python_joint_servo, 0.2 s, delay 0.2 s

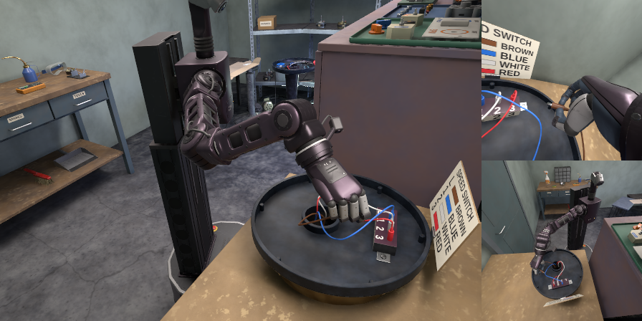R joints 53 78 -16 66 -131 77 -145, 450 -658 186, 23 -1 -97, 52 -84 13, 1, tips 15 28 90, 16 46 92, 6 37 55, -8 35 49, -18 34 44. Torso joints 618. Base. Camera 351 -1117 575, -16 85 -51, 99 14 -7
arm.servo_j([0.919, 1.355, -0.279, 1.154, -2.294, 1.343, -2.523])
arm.gripper.move(0.001)
arm.move_thumb(0.015, 0.028, 0.090)
arm.move_index(0.016, 0.046, 0.092)
arm.move_middle(0.006, 0.037, 0.055)
arm.move_ring(-0.008, 0.035, 0.049)
arm.move_little(-0.018, 0.034, 0.044)
torso.move(0.618)
base.move(0.000, 0.000, 0.000)

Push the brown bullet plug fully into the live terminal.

arm.servo_j([1.385, 1.312, -0.886, 1.298, -2.439, 1.445, -2.602])
arm.gripper.move(0.000)
arm.move_thumb(0.015, 0.034, 0.087)
arm.move_index(0.016, 0.040, 0.088)
arm.move_middle(0.006, 0.038, 0.054)
arm.move_ring(-0.009, 0.037, 0.047)
arm.move_little(-0.018, 0.035, 0.044)
